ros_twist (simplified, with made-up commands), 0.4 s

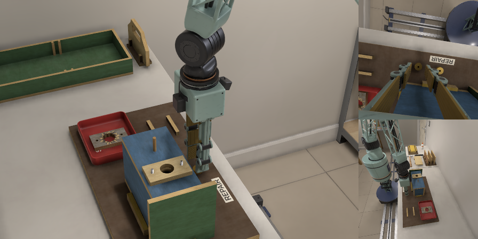R 376 -494 75, 0 0 -100, -2 100 0, 44. Camera 834 547 1094, -29 -73 -62, -93 37 0

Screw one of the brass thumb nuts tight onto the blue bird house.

twist: {linear: {x: 0.000, y: 0.000, z: -0.037}, angular: {x: 0.00, y: 0.00, z: 0.00}}
gripper: {position: 0.044}
